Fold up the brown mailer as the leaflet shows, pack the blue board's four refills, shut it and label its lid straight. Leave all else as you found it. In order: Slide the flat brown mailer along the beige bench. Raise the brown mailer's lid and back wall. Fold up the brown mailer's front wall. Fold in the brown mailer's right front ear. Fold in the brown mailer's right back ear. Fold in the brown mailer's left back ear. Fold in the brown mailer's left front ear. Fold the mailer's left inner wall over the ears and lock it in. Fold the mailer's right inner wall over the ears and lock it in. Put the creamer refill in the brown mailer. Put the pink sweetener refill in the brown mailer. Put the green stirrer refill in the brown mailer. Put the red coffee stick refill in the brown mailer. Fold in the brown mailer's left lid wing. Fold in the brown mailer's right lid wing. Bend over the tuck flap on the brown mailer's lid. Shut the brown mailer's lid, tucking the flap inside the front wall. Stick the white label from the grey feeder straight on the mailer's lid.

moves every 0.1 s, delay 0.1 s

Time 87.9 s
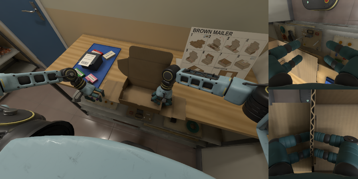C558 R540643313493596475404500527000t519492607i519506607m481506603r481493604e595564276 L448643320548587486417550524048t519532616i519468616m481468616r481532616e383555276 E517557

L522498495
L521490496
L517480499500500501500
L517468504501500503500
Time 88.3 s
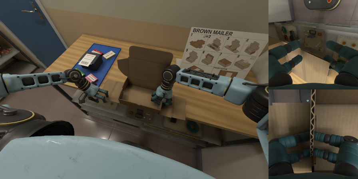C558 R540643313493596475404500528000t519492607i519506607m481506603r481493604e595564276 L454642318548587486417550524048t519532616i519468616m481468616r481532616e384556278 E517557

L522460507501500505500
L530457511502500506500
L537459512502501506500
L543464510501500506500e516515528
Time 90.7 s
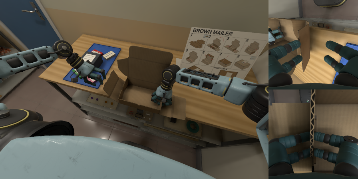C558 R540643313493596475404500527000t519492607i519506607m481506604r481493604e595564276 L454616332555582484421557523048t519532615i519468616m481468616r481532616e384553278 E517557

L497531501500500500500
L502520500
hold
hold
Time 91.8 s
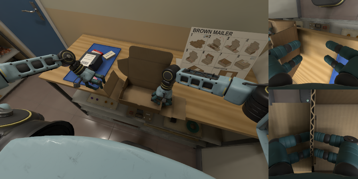C558 R540643313493596475404500527000t519492607i519506607m481506603r481493604e595564276 L452626332555582484421558523048t519532615i519468616m481468616r481532616e385556280 E517557

hold
L510499499
L520496496
L533492494500501501500
L543489493
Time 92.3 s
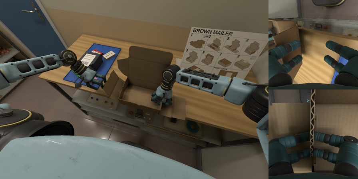C558 R541643313493596475404500527000t519492607i519506607m481506603r481493604e595564276 L455626331555582484421558523048t519532615i519468616m481468616r481532616e385557280 E517557

L549487493501500502500
L551487493501500503500
L551492494502500505500e518515524
L550500496502500507500i500501499m500501499r500499499
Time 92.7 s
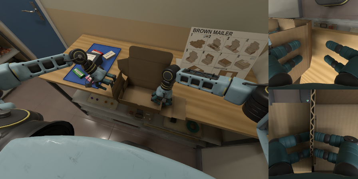C558 R540643313493596475404500527000t519492607i519506607m481506603r481493604e595564276 L471621329553583484420555524048t519532615i519468616m481468616r481532616e388561285 E517557

L544510498503500509500
L534519500504500512500t500499500i500501500r500499500
L522523502505500516500t500497499i500504499m500503499r500496499
L512525503506499519500t500494498i500507498m500507498r500492498
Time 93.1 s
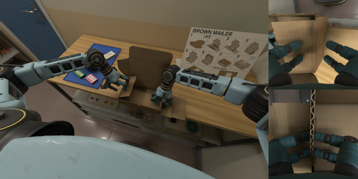C558 R540643313493596475404500528000t519492607i519506607m481506604r481493604e595564276 L486624327544589487415546526046t519531615i519470615m481470614r481531615e397568295 E517557

L506525503506499520500t500491496i500512496m500513496r500487495
L503525502507500521500t500491495i500513494m500513494r500487493
L501524502507500521500t500497498i500505498m500505498r500495498
L500523502506500520500t500500499i500500499m500500499r500499499
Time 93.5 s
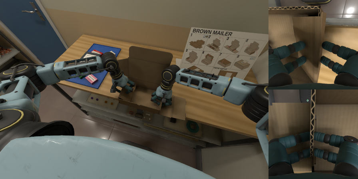C558 R540643313493596475404500527000t519492607i519506607m481506603r481493604e594564276 L488633328521597494407522528027t519522611i519479611m481480611r481521611e407573302 E517557

L500522502504500515500t500502500i500497500m500497500r500501500
L500519502503500510500t500501499r500501499
L499513502i500498499m500498499
L499508502t500498498i500501499m500501499r500498498
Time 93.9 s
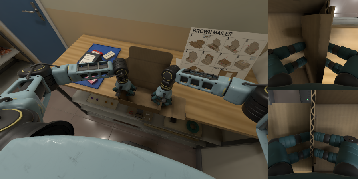C558 R540643313493596475404500527000t519492607i519506607m481506603r481493604e594564276 L487640329502600500404502528028t519523610i519479609m481479610r481522610e414576306 E517557

Lt500497498i500504498m500505498r500495497
L500502502t500495498i500508497m500508497r500492496
L499501502t500492496i500513493m500513493r500487493
L498500502t500489493i500517489m500517488r500483488
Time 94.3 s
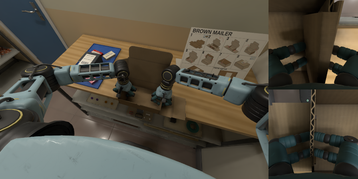C558 R540643313493596475404500527000t519492607i519506607m481506603r481493604e594564276 L487642329500600500404500528024t519520608i519481608m481481608r481520608e415577306 E517557

L498499502t500489492i500516488m500517487r500482486
L499499502t500492494i500513491m500513491r500485489
L501498501t500491494i500510496m500510496r500486492
Li500507498m500507498r500487493
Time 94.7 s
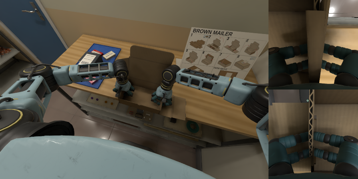C558 R541643313493596475404500528000t519492607i519506607m481506603r481493604e595564276 L486642330500600500404500528005t519513606i519492602m481492602r481512604e415576306 E517557

L501498501i500508497m500508497
Lm500509495r500487491
L501499501i500509494r500487490
hold
L501499501
hold
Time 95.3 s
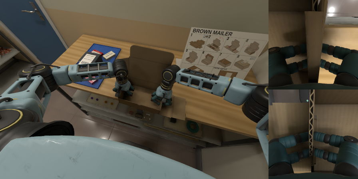C558 R540643313492596475404500528000t519492607i519506607m481506603r481493604e595564276 L486641330501600501404500528004t519511606i519492605m481492605r481511606e414576306 E517557

Li500509494
L501499500
hold
Lt500493494r500486489
hold
Rt500504497i500494495m500495499r500506498 Lt500494495i500507496m500508495r500488491
Rt500501499i500498498m500498499r500502499 L501503501t500496497i500504499m500504498r500491494
Rt500499500i500501500m500501500r500499500 L501507500t500498498i500502500m500502500r500493496
Rt500497500i500503500m500503500r500497500 L501511500t500499499i500500501m500501501r500495497
Rt500495500i500505500m500505501r500495501 L501512500i500499501m500500501r500496497
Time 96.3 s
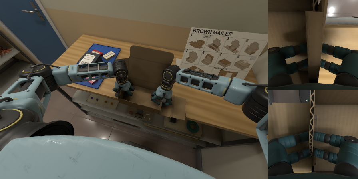C558 R540643313492596474404500528000t519491608i519507607m481507603r481493603e595564276 L486642330501600501404500528005t519512606i519491606m481491606r481511607e414576306 E517557

Rm500504501 L501513500t500499500i500499501m500499501r500497498
L501514500t500501500
Rm500503503r500496503 L501513500r500499500
Rm500503503r500496503 L501515500t500501501i500501499m500501499r500499501
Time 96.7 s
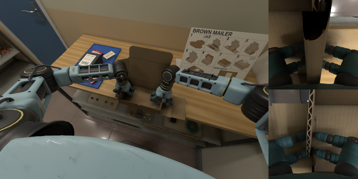C558 R540644313493596474404500527009t519486608i519511608m481510602r481490602e594565276 L486644331501600501404501528007t519512606i519489607m481489607r481511605e414577306 E517557

Rm500504503r500496504
Rr500495504
Rm500504504 Li500499500r500499500
Rr500495505
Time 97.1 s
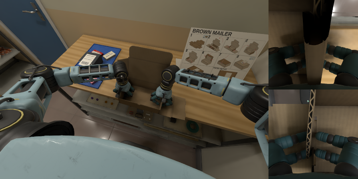C558 R540644313493596474404500527010t519486608i519512608m481510602r481490602e594565277 L486645331501600501404501528007t519513607i519490606m481489606r481512606e414578306 E517557

Rr500494505 L501514500499500501500
Rm500505505r500494506
Lm500499500
Rr500493507
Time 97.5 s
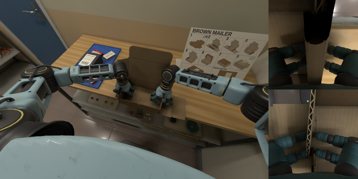C558 R540644313493596474404500527010t519486608i519512608m481510602r481490602e594565277 L486645331501600501404501528008t519513607i519489606m481490606r481512607e415578306 E517557

R501502503500500500500m500505506
Rm500506506 Lt500499500i500502500m500502500r500497499
hold
Rr500494505
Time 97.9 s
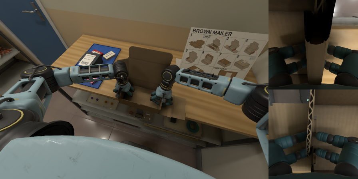C558 R540643313493597476404500527010t519486608i519512608m481512604r481488604e594564276 L486644331501600501404501528007t519513607i519490606m481490606r481512607e414578306 E517557

hold
R501501502500500500500
hold
Rm500503503
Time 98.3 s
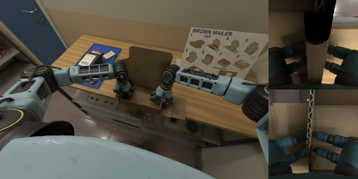C558 R540643314493597476404500527010t519486608i519512608m481514606r481486606e594564276 L486644331501600501404501528007t519513607i519490606m481490606r481512607e414578306 E517557

Rr500497503 L500514500
Rm500501501r500498502
R501501501500500500500m500500501
Rm500499500r500499501
Rm500499499
Rm500498498r500500499
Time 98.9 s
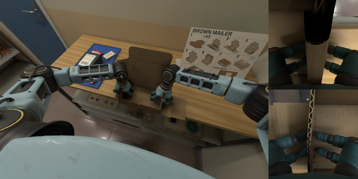C558 R540643314493597476404500527010t519486608i519512608m481514607r481485607e594564276 L485644330501600501404501528007t519513607i519490606m481490606r481512607e414578306 E517557

R501503501499500500500t500495500i500508500m500503499r500493501 L500513500t500498500i500502500m500502499r500495499
R501507499496500501500t500494501i500508501m500505501r500491502 L500511500t500496498i500504498m500505497r500493497
R502510497495500502500t500495501i500507501m500506503 L500509500i500505497r500492496
R502504498500501500500t500497501i500504501m500506504r500491505 L501505500
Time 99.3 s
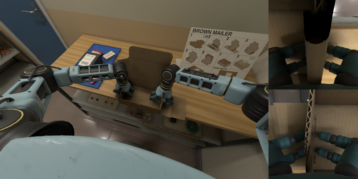C558 R540643313493596474404500527021t519481608i519518608m481515605r481483605e594564276 L485644330501600501404501528005t519512607i519491606m481491606r481512607e414577306 E517557

R503495498506501498500t500496501i500504501m500510506r500488507 L501501500
R502482499511501496500m500511506r500486507 L501498500
R502470499514501496500t500496501i500505501m500513505r500486507 L501497500
R501458497514501496500m500505501r500497501
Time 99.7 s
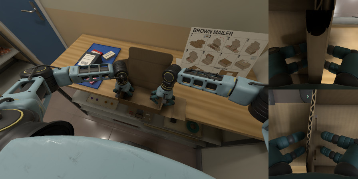C558 R540639312495598483404500528029t519477609i519522609m481524610r481474610e596562273 L485644329500600500404500528005t519512607i519490606m481490607r481511607e414577304 E517557

R500454495513500497500t500497501m500501500r500500499e515471492
R496457494511500501500r500502498e513474492
R490465495509500506500i500502502m500501501r500501500e512483491 L499499499
R482476496507500512500i500502501 L494500500
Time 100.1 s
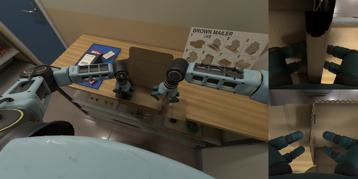C558 R540624311497600499404497529035t519474610i519525610m481526610r481474611e603552270 L485643329500600500404500528005t519512607i519490607m481490607r481511607e414577304 E517557

R476483496506500517500t500499501i500502502r500499501 L488500502
R472488495506500519500 L479500504m500506495
R471489494506500520500t500498502i500502502m500501502r500498502 L472500506
R470489494506500520500i500501501m500501501r500498501 L469500507
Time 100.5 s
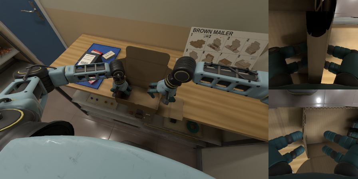C558 R531617310477597507407476527038t519473611i519527612m481527611r481473611e607552266 L480643330500600500404500528005t519512607i519491607m481490607r481511607e411576303 E517557

R473491494506500520500i500501501m500502501r500498501 L468500507
R482498491505500517500t500499501i500501501m500501501 L468499507
R494507486504500513500t500498502i500502502m500503502r500498502 L468499507
R508519480502500508500m500502502 L468499507
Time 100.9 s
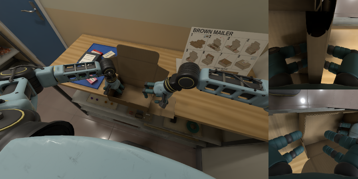C558 R522615308456589513415454525042t519471613i519529613m481529613r481472613e611556262 L469643333500600500404500528005t519512607i519491607m481490607r481511607e403573298 E517557

R518528475t500497502i500503502m500503502r500497502 L469500507
R524533472m500502502r500498502 L469500507
R525534472e515509472 L470500507
R521528477r500499501e512505477 L474499505
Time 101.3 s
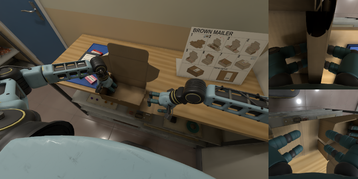C558 R528625300452586515417450525047t519468615i519531615m481532615r481469615e617561253 L457643336500600500404500528005t519512607i519491607m481490607r481511607e397569294 E517557

R516521483 L481500504
R509512490 L489502502
L495505501
L499507499498500501500
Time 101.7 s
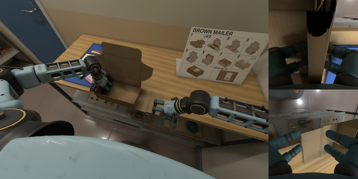C558 R533632295452586514417450525048t519468615i519532615m481532616r481468616e621563246 L451644338500600500404500528005t519512607i519491607m481490607r481511607e394567291 E517557

R500500499 L500508498495500502500
L500508498491500503500t500498499
L500508498487500504500
L500507498484500505500t500497498m500505497
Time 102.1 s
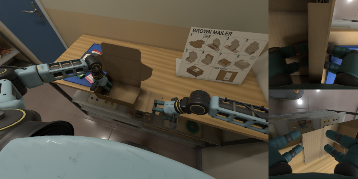C558 R533632295452587514417450524048t519468615i519532615m481532616r481468616e620563247 L451644339499600495404500528005t519512607i519491607m481491606r481511607e395568294 E517557

L500508498482500506500
L499508498484500505500
L499509498486500504500
hold
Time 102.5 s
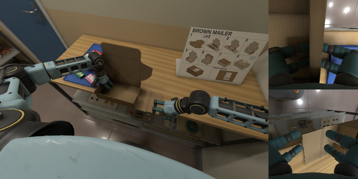C558 R533632295452587514417450524048t519468615i519532615m481532616r481468616e620563248 L450643338495598482404500528005t519512607i519491607m481490606r481511607e399570298 E517557

L499511499491500503500
hold
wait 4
R500501504
hold
